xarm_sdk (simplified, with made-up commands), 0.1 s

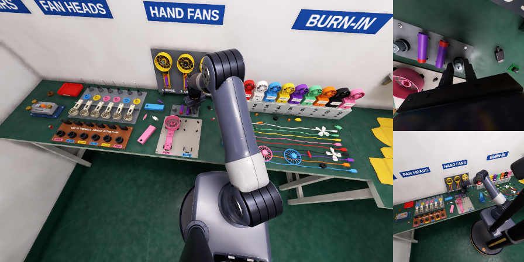R 558 234 31, 0 0 -100, 58 -82 0, 26. Base. Camera 7 162 743, 49 6 -87, 11 -99 0
arm.set_servo_cartesian([558.0, 234.0, 31.5, -179.9, 0.1, 35.2])
arm.set_gripper_position(204)
base.move(0.0, 0.0, 0.0)

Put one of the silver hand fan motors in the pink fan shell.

arm.set_servo_cartesian([558.0, 234.1, 31.6, -179.9, 0.0, 35.2])
arm.set_gripper_position(94)
base.move(0.1, 0.0, 0.0)
